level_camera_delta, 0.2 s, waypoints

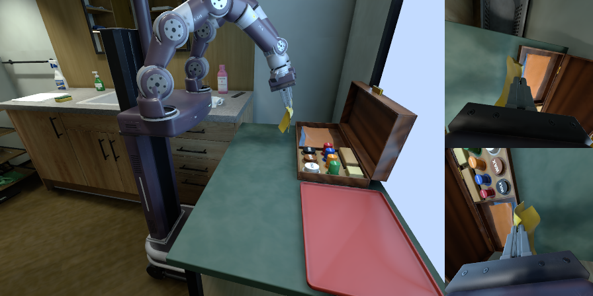R 260 244 853, 31 95 -9, -91 32 27, 3. L 312 246 1019, 29 95 -8, 92 -30 -27, 2. Base. Camera 431, -2 45 89, 100 4 0

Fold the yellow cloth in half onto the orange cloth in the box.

R540500488497500492497 L540501490497500492498 B500500500
